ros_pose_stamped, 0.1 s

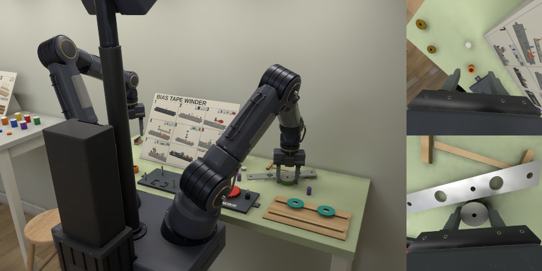R 502 -308 14, 0 0 -100, 34 -94 0, 55. L 354 297 151, 0 0 -100, 71 -71 0, 61. Base. Camera -662 -608 663, 81 46 -37, 48 -87 -2
right_pose: {position: {x: 0.5022, y: -0.3081, z: 0.0135}, orientation: {x: -0.985, y: -0.173, z: 0.001, w: 0.001}}
right_gripper: {position: 0.0552}
left_pose: {position: {x: 0.3536, y: 0.2975, z: 0.1514}, orientation: {x: -0.923, y: -0.384, z: -0.001, w: 0.002}}
left_gripper: {position: 0.0611}
base: {forward: 0.0000, left: 0.0000, turn_left: 0.000}

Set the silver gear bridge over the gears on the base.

right_pose: {position: {x: 0.4921, y: -0.3142, z: 0.0158}, orientation: {x: -0.985, y: -0.173, z: 0.001, w: 0.001}}
right_gripper: {position: 0.0473}
left_pose: {position: {x: 0.3535, y: 0.2976, z: 0.1514}, orientation: {x: -0.923, y: -0.384, z: -0.001, w: 0.001}}
base: {forward: 0.0002, left: -0.0002, turn_left: 0.000}
